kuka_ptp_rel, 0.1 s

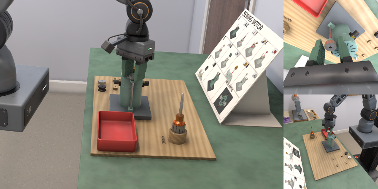R joints -7 17 116 0 46 132, 453 50 942, 0 0 -100, -82 57 0, 33. Torso joints 482. Base. Camera 505 -1205 1409, -2 92 -39, 99 5 8

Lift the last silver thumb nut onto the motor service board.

PTP_REL {A1 -0.13, A2 -0.13, A3 0.18, A4 -0.22, A5 -0.20, A6 -1.16}
GRIP(19.5)
